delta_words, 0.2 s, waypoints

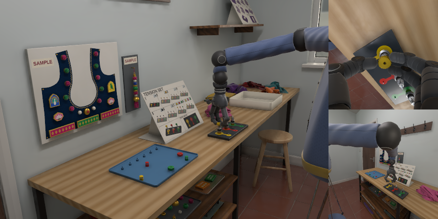R 286 514 1526, 0 100 -1, -32 1 95, 22, tips 0 -23 158, 15 22 160, -15 21 160. Camera 581, -1 26 96, 100 4 0

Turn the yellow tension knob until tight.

R right 0 tipaway 0 open 4t500499500i500503500m500503500
